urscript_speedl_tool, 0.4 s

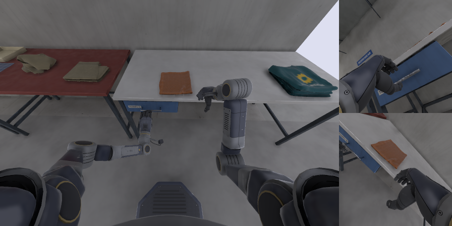R 179 441 409, -1 100 5, -18 -5 98, 66, tips 15 7 124, 21 87 125, 4 87 125, -12 88 121, -28 90 109. L -133 640 479, 2 42 91, -1 91 -42, 39, tips 15 -20 124, 21 -74 125, 4 -74 125, -13 -74 121, -27 -77 109. Base. Head 0 52. Camera 1363, 0 79 62, 100 0 0

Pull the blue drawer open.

speedl(in_tool([0.000, 0.000, 0.000, 0.00, 0.00, 0.00]), a=5) # right
rq_move(80) # right
set_thumb([0.000, 0.000, 0.000]) # right
set_index([0.000, 0.000, 0.000]) # right
set_middle([0.000, 0.000, 0.000]) # right
set_ring([0.000, 0.000, 0.000]) # right
set_little([0.000, 0.000, 0.000]) # right
speedl(in_tool([0.004, -0.005, 0.087, 0.00, 0.00, 0.00]), a=5) # left
rq_move(152) # left
set_thumb([0.000, 0.000, 0.000]) # left
set_index([0.000, 0.000, 0.000]) # left
set_middle([0.000, 0.000, 0.000]) # left
set_ring([0.000, 0.000, 0.000]) # left
set_little([0.000, 0.000, 0.000]) # left
set_base([0.000, 0.000, 0.000])
set_head([0.00, 0.00])
